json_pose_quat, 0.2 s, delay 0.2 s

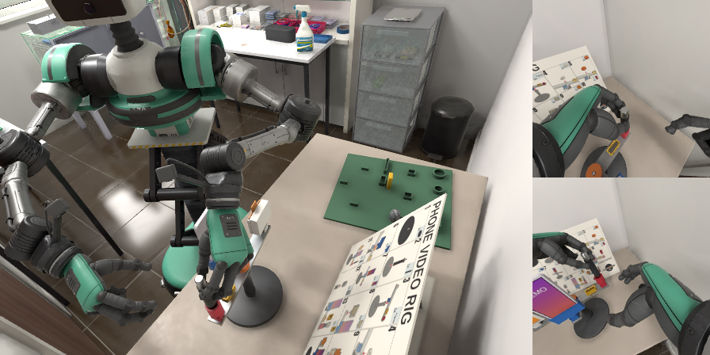R 611 163 212, -31 70 -64, 92 40 -1, 72, tips 14 3 124, 24 90 126, 6 91 125, -10 40 66, -21 39 60. L 625 291 245, 35 -46 -82, -80 -60 0, 13, tips 14 -33 124, 23 -61 125, 6 -60 125, -10 -43 56, -22 -41 51. Base. Camera 869 475 721, -72 -14 -68, -7 99 -12
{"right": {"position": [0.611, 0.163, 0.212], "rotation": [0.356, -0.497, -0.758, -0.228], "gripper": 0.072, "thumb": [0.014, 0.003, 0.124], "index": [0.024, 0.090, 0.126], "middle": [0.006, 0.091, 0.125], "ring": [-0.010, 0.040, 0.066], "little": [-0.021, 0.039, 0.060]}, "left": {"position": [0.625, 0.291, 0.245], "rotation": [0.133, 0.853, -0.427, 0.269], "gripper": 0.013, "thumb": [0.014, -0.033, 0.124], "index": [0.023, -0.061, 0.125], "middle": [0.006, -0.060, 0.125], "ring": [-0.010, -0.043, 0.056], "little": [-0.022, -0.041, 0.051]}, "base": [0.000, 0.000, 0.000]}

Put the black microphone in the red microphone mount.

{"right": {"position": [0.610, 0.164, 0.212], "ring": [-0.009, 0.040, 0.066], "little": [-0.021, 0.039, 0.059]}, "left": {"position": [0.625, 0.292, 0.241], "rotation": [0.133, 0.856, -0.427, 0.258], "gripper": 0.000, "thumb": [0.016, -0.048, 0.120], "index": [0.022, -0.053, 0.123], "middle": [0.006, -0.054, 0.122], "ring": [-0.010, -0.042, 0.056], "little": [-0.021, -0.041, 0.052]}}
